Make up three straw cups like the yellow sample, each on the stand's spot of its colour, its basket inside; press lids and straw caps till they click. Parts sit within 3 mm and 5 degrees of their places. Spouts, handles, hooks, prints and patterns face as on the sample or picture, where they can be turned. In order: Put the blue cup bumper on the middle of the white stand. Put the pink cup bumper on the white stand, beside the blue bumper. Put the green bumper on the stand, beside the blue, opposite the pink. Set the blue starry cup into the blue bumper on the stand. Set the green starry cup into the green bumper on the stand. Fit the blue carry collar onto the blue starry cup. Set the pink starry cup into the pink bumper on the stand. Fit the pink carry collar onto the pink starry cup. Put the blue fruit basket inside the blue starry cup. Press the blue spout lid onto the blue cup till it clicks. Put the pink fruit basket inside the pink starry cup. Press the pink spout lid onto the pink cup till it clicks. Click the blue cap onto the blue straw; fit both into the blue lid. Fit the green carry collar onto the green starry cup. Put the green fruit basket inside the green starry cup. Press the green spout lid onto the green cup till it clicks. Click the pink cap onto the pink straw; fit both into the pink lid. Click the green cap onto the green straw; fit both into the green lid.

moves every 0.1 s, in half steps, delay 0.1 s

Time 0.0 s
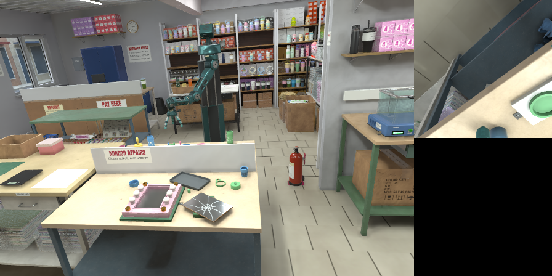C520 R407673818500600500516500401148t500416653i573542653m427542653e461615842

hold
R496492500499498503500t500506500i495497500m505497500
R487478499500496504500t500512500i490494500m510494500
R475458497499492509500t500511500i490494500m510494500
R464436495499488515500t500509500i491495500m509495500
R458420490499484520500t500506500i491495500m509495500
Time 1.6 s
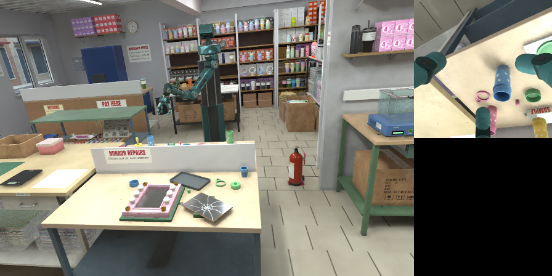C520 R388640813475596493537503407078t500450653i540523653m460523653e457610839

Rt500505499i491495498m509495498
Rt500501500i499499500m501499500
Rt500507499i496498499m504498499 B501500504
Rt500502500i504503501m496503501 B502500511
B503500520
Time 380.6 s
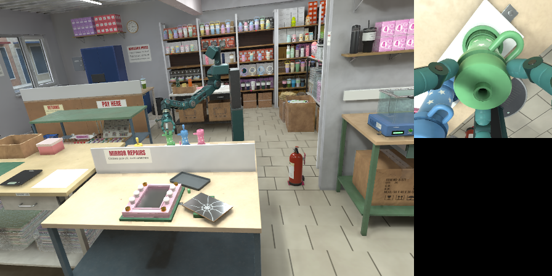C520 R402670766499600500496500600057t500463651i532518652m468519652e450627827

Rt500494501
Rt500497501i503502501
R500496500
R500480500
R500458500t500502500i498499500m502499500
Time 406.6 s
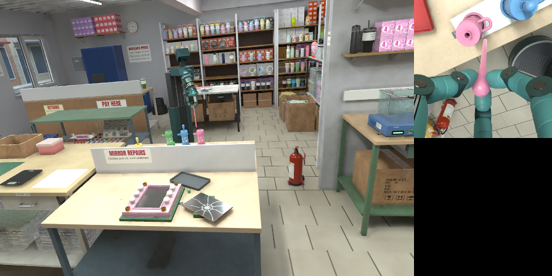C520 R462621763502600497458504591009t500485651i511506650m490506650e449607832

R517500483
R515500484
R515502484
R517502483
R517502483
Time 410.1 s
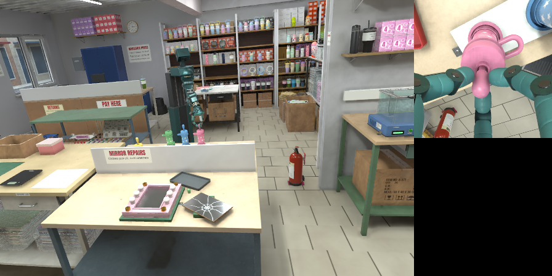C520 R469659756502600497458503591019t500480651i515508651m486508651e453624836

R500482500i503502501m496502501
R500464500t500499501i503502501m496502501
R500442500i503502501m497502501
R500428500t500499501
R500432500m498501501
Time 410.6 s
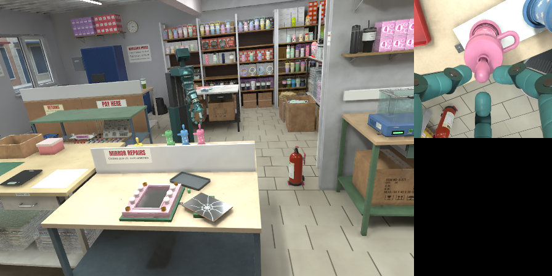C520 R469650756502600497458503591027t500477652i519511652m481511652e453620835

R501452502
R500474500
Ri501500501
hold
hold
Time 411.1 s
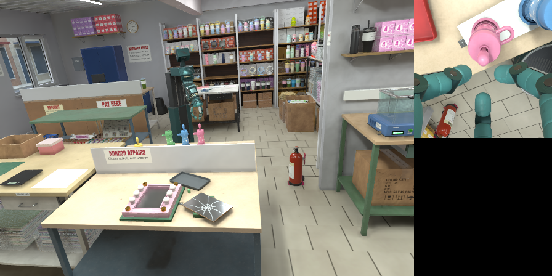C520 R469642756502600497458503591029t500477652i520512653m480511652e453613833

hold
B504500503
B511500508
B519500516
B527501523
R507504497 B535501529
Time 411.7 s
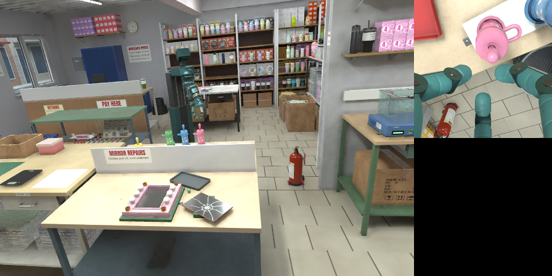C520 R474641755502600497456504590029t500477652i520512653m480511652e458613831

R508502499500498500500 B543501533
B549502537
B554502544
B559503547
B564503549
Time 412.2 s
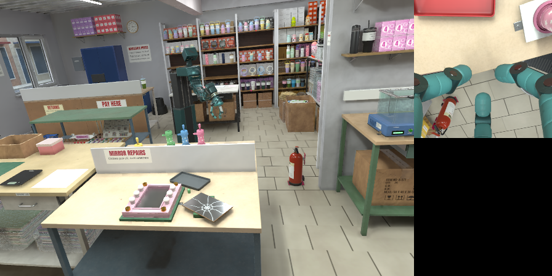C520 R514642746503600498444504583029t500477652i520512653m480511652e487613820

B569503552
B571504554
B573504557
R503500503 B573504557
B573504555
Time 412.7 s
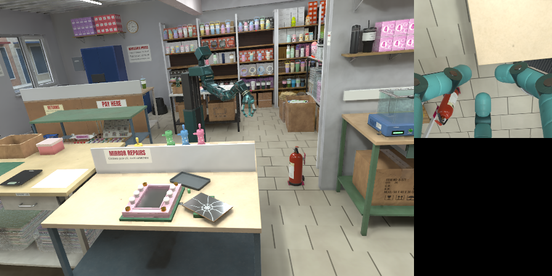C520 R576642743503600498429503570029t500477652i520512653m480511652e535613810

B573504557
B572504554
B569504553
B566504550
B561503546
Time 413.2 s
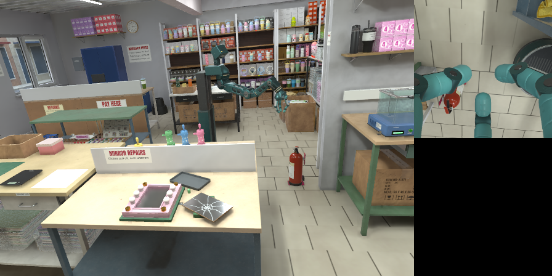C520 R641642752503600499416503555029t500477652i520512653m480511652e587613809

B557503542
B551502538
B545502534
R497498499 B537502528
B530501523
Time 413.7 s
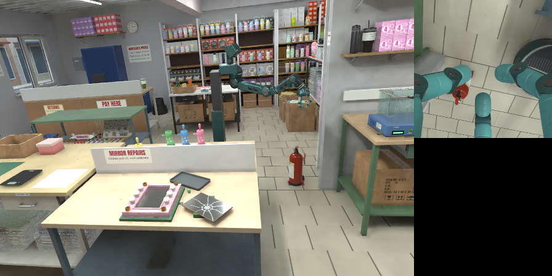C520 R687642768503600499409503541029t500477652i520512653m480511652e625613816

R494496500 B522501515
R493498498 B514501509
B506501506
R495498498
hold
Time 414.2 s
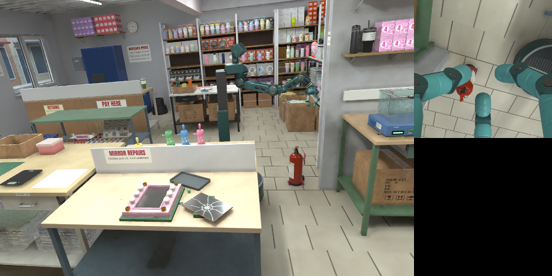C520 R703642775503600500407503536029t500477652i520512653m480511652e639613819

hold
hold
hold
hold
hold
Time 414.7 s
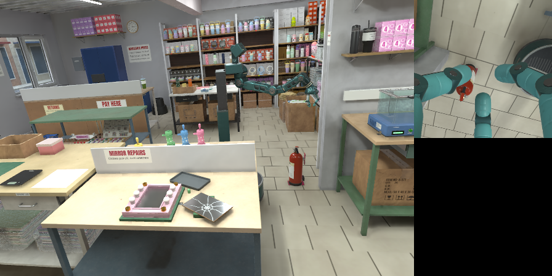C520 R703642775504600500407503536029t500477652i520512653m480511652e638613819

hold
B501500499
B505500495
B510500488
B517500478
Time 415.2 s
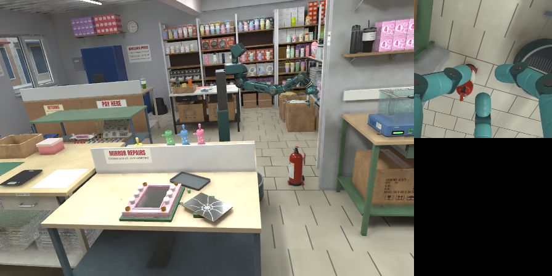C520 R703641775504600500407504536029t500477652i520512653m480511652e639613819

B523499469
R503502497 B529499462
B534498456
R499500498 B540498450
R499502498 B545497444
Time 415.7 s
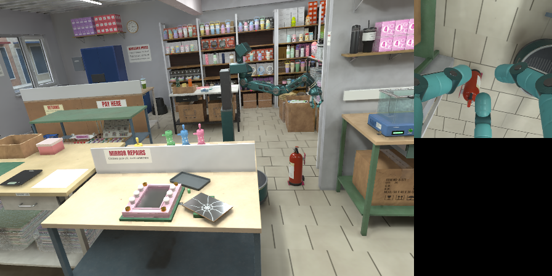C520 R706642760504600499411504545029t500477652i520512653m480511652e646613810

B550496439
B554496434
B558495432
R501500497 B562495428
B566494424
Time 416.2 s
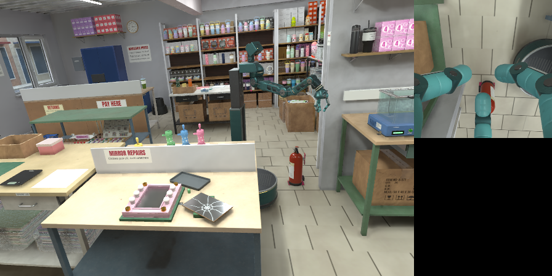C520 R704642727503600499422504563029t500477652i520512653m480511652e656613789

B569494423
R499502496 B571493421
B573493420
B575493418
B576493419
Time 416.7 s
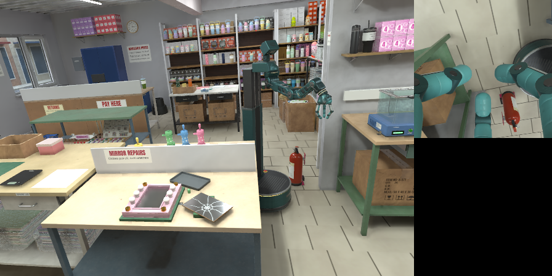C520 R690642683503600498444503583029t500477652i520512653m480511652e662613756

B576493418
B576493417
B576493417
B576493417
B574493420
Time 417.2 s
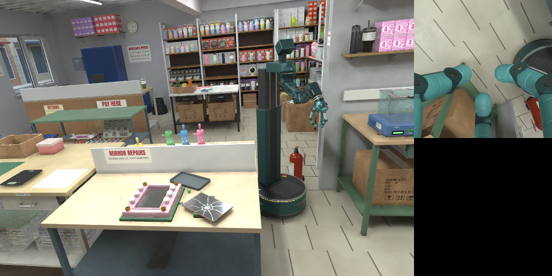C520 R663641641502600497472503596029t500477652i520512653m480511652e660613720

B572494422
R498500501 B570494424
B567494427
B564495431
B560495437
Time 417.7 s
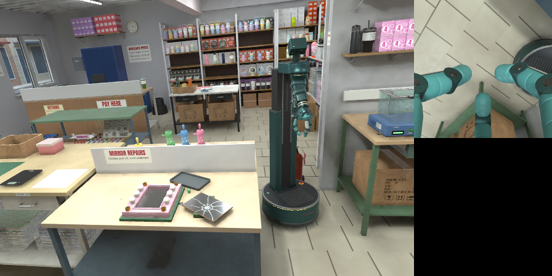C520 R627642612501600497502503600029t500477652i520512653m480511652e646613688

B557496441
B552496446
R501498502 B548497453
B543498458
R501498502 B538498464
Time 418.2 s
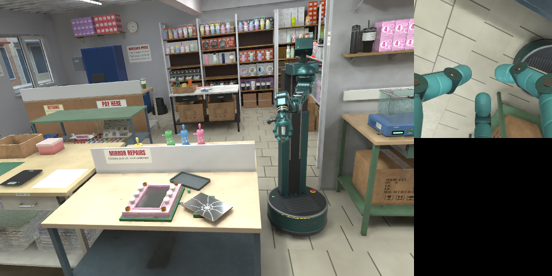C520 R593642598500600497525503597029t500477652i520512653m480511652e630613667

R503500501 B532499469
B527499476
B521499484
R503498501 B515500489
B508500494
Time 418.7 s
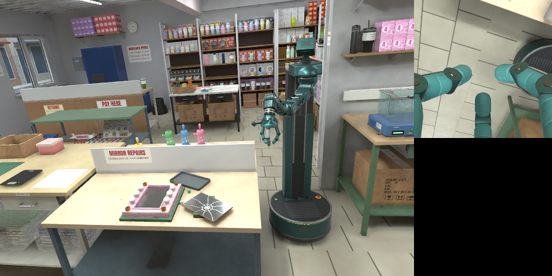C520 R574642592500600497537503593029t500477652i520512653m480511652e619613657

hold
R501496504
hold
hold
hold
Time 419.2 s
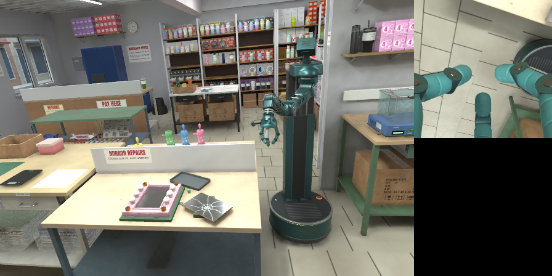C520 R573642591500600496537504593029t500477652i520512653m480511652e619613655

hold
hold
hold
hold
B503500500
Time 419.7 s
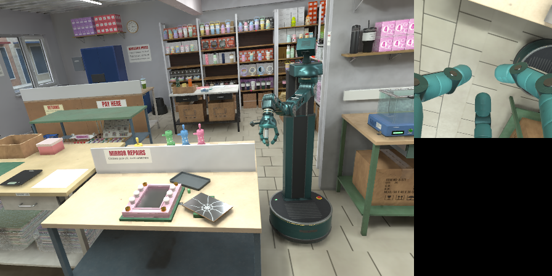C520 R573642591500600496538503593029t500477652i520512653m480511652e618613655

B508500500
B513500501
B518500503
B524500504
B529500504
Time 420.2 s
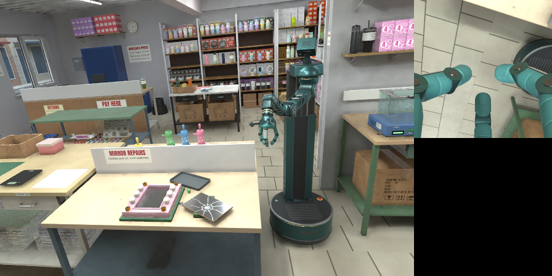C520 R571642588500600496538504592029t500477652i520512653m480511652e617613651

B534500505
B538501505
B543501505
B548501503
B552501501
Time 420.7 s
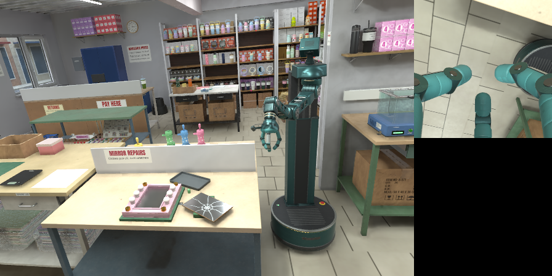C520 R571642569500600496538504593029t500477652i520512653m480511652e616613632

B556501501
B559501501
B562501500
B566501499
B568501499
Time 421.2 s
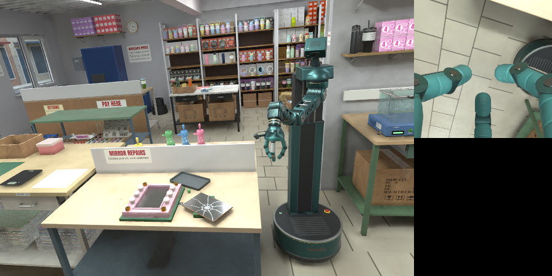C520 R569642539500600496537504593029t500477652i520512653m480511652e615613602

B571500498
B573500498
B575500498
B576500500
B577500499
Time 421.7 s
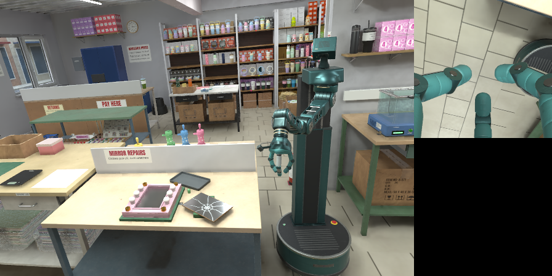C520 R566642502500600496538503593029t500477652i520512653m480511652e612613565

B577500500
B577500500
B578500500
B577500499
B577500499
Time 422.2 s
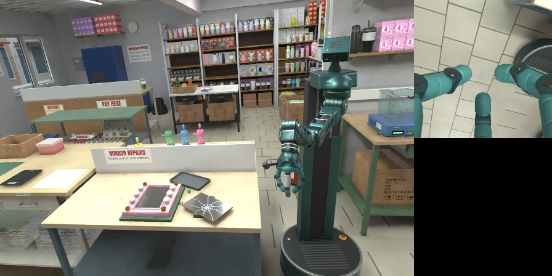C520 R563642461500600496538503593029t500477652i520512653m480511652e609613525

B575500499
B573500500
B571500500
B569500500
B567500500
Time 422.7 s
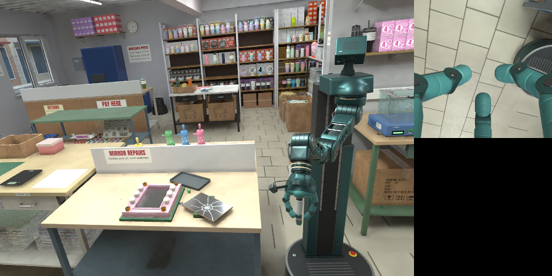C520 R560642422500600497538503592029t500477652i520512653m480511652e606613486

B563500500
B560500500
B556500499
B553500499
B549500500
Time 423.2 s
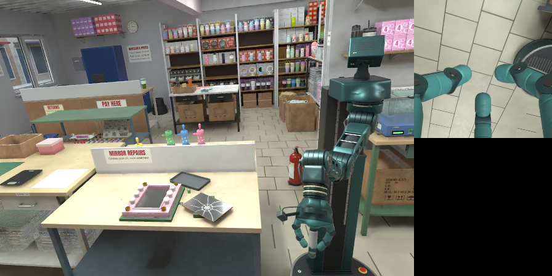C520 R558642389500600497538503592029t500477652i520512653m480511652e604613453

B545500500
B540500500
B535500500
B530500500
B525500500
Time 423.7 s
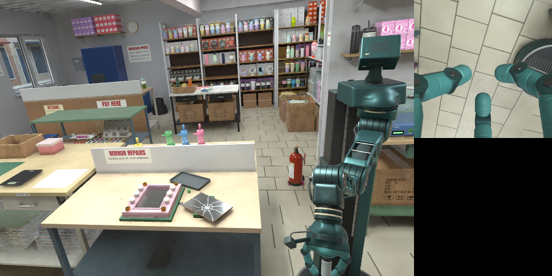C520 R556642366500600497538503592029t500477652i520512653m480511652e602613430

B520500500
B514500500
B509500500
hold
hold
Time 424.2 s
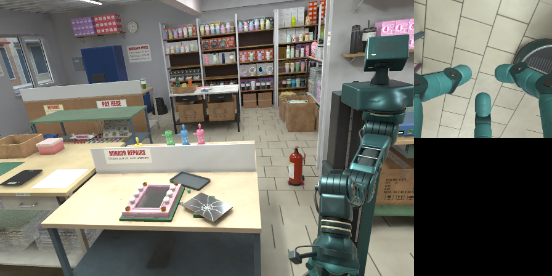C520 R556642357500600497538503592029t500477652i520512653m480511652e602613421

hold
B501500499
B504500496
B508500491
B513500485
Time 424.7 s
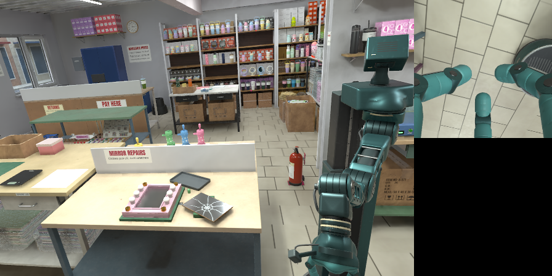C520 R555641357500600496538504592029t500477652i520512653m480511652e601613420

B518500480
B522500475
R497502499 B526499469
B530499464
B535499461
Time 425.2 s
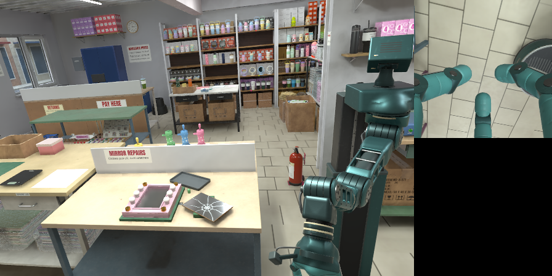C520 R543642356499600496545504589029t500477652i520512653m480511652e594613415

B539499457
B543498451
B546498446
R498500501 B550497443
B553497439
